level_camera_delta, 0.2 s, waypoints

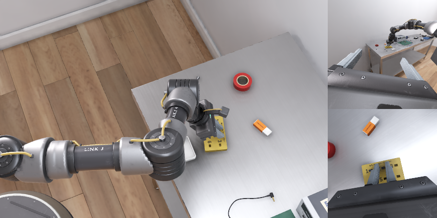R 134 1518 793, 51 86 4, 7 0 -100, 18. L -612 1249 1040, 98 7 -18, -19 22 -96, 110. Camera 1550, -2 87 50, 100 3 0

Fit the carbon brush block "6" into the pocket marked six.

R500503500 L500500500
